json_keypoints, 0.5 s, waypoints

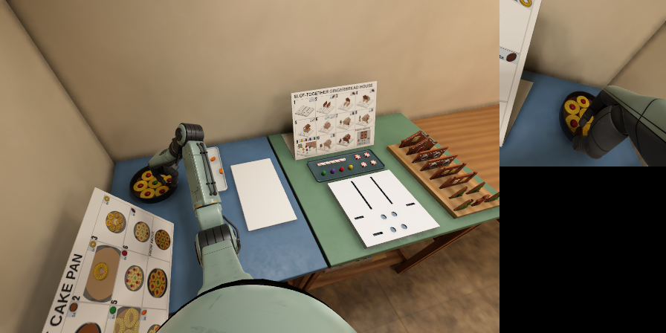R 617 358 87, -10 2 -99, 22 98 0, 12, tips 19 33 149, 21 75 150, 8 53 86, -13 49 76. Base. Camera 109 6 766, 67 5 -74, 7 -100 0
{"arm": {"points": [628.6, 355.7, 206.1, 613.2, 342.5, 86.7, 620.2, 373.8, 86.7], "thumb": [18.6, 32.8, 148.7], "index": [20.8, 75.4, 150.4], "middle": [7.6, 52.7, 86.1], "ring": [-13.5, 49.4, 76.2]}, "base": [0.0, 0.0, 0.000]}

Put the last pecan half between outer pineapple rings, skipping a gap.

{"arm": {"points": [624.2, 400.8, 203.2, 603.1, 387.9, 85.4, 600.6, 407.7, 85.3], "thumb": [19.3, 36.1, 148.2], "index": [20.9, 72.2, 150.4], "middle": [7.5, 52.5, 86.1], "ring": [-13.4, 48.9, 76.6]}}
